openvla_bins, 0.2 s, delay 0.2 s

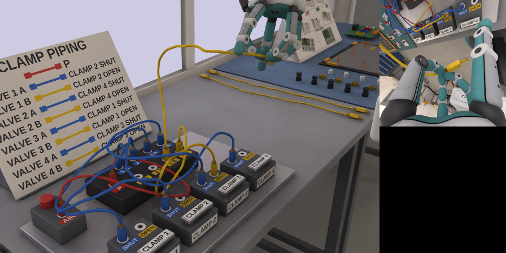R 144 -124 809, -18 98 3, 91 17 -37, 2, tips 0 -8 133, 97 -31 142, 6 8 133, -6 7 133, -89 -29 145. Base. Camera 558, -1 -89 -45

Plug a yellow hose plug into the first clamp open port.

109 144 98 118 120 128 0 128 128 128 128 128 128 128 128 128 128 128 128 128 128 128 128 128 128
